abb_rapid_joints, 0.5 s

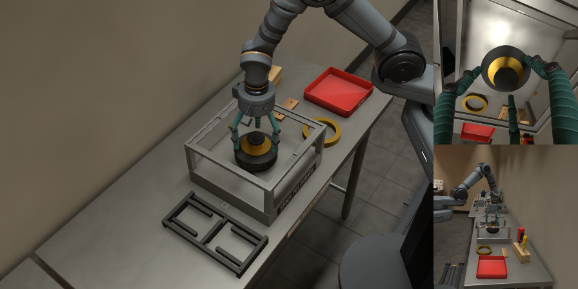R joints 31 -24 39 116 -8 28 56, 533 -123 147, 1 0 -100, 94 34 1, 109. Torso joints 860. Base. Camera 609 791 1087, 3 -69 -72, -100 3 -7
MoveAbsJ [31.3,-24.3,39.0,116.0,-7.5,28.4,56.1], vmax, fine, tool0;
g_MoveTo 109.3;
Set_torso [859.8];
Set_base [0.0,0.0,0.0];

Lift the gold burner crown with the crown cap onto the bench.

MoveAbsJ [31.2,-24.2,42.0,115.9,-6.6,24.9,56.9], vmax, fine, tool0;
